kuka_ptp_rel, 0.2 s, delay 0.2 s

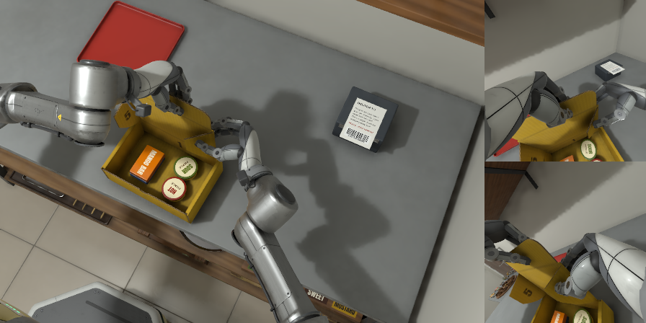R joints 33 72 -58 114 28 3 119, 613 -191 188, 0 95 -30, 100 -1 -1, 21, tips 13 19 134, 24 55 134, 6 57 135, -11 54 132. L joints 65 15 -49 109 35 -97 83, 614 -134 257, -3 -31 -95, -100 10 0, 0, tips 17 -43 133, 25 -55 134, 6 -55 135, -11 -55 131. Torso joints 748. Base. Camera 202 -469 1253, 33 16 -93, 42 -91 -1

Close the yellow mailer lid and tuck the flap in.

R: GRIP(1.5)
R: SET_thumb({thumb_x 0.5, thumb_y 3.9, thumb_z 0.1})
R: SET_index({index_x 0.4, index_y -3.8, index_z -0.8})
R: SET_middle({middle_x 0.0, middle_y -2.6, middle_z 0.1})
